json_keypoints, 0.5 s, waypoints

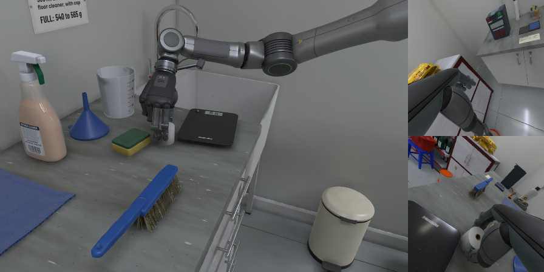R 665 -580 38, 0 -1 -100, 57 82 0, 47, tips 18 23 148, 28 88 149, 7 88 149, -12 49 69, -25 48 62. L 689 495 241, 0 0 -100, -100 0 0, 114, tips 18 13 147, 25 -124 148, 5 -124 149, -15 -125 145, -33 -123 122. Camera 912 176 468, -39 -78 -49, -91 42 5
{"right": {"points": [664.6, -578.9, 157.5, 645.4, -607.2, 37.7, 683.6, -551.9, 37.3], "thumb": [17.8, 23.3, 148.0], "index": [28.0, 88.3, 149.2], "middle": [7.3, 88.3, 148.7], "ring": [-11.9, 48.8, 68.6], "little": [-25.5, 48.4, 61.7]}, "left": {"points": [689.0, 494.7, 360.8, 621.6, 494.7, 240.9, 755.8, 494.8, 240.6], "thumb": [17.9, 12.6, 147.0], "index": [25.1, -124.1, 148.4], "middle": [4.8, -124.5, 149.1], "ring": [-14.9, -125.3, 144.6], "little": [-33.4, -122.9, 122.4]}}

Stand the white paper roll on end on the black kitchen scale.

{"right": {"points": [630.2, -584.8, 216.8, 612.0, -602.8, 96.7, 649.5, -566.4, 96.9], "thumb": [18.2, 39.3, 145.1], "index": [27.1, 80.3, 148.0], "middle": [7.3, 80.3, 146.7], "ring": [-11.9, 51.5, 66.2], "little": [-25.1, 48.7, 61.2]}, "left": {"points": [689.0, 494.6, 360.7, 621.7, 494.7, 240.8, 755.9, 494.7, 240.7]}}
